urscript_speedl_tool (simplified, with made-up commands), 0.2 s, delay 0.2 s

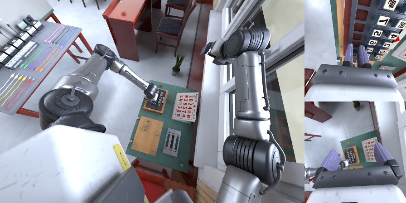R 286 358 372, 5 82 57, 91 19 -36, 94. L -11 770 322, 0 100 1, 96 0 -29, 16. Base. Head 57 68. Camera 876, 0 93 37, 100 0 0

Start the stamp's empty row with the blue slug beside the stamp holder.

right: speedl(in_tool([0.000, 0.000, 0.000, 0.00, 0.00, 0.00]), a=5)
right: rq_move(0)
left: speedl(in_tool([-0.005, -0.014, 0.000, 0.00, 0.00, 0.00]), a=5)
left: rq_move(234)
set_base([0.000, 0.000, 0.00])
set_head([0.00, 0.00])
